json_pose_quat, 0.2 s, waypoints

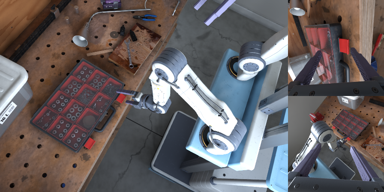R 560 -23 623, 30 55 -78, 54 -77 -34, 80. L 712 132 68, 76 -2 -65, -65 5 -76, 80. Camera 573 521 1124, 4 -39 -92, -89 -44 15
{"right": {"position": [0.560, -0.023, 0.623], "rotation": [0.244, -0.912, -0.238, -0.227], "gripper": 0.080}, "left": {"position": [0.712, 0.132, 0.068], "rotation": [0.294, -0.623, 0.662, -0.295], "gripper": 0.080}}

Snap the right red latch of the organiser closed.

{"left": {"rotation": [0.294, -0.622, 0.662, -0.296]}}
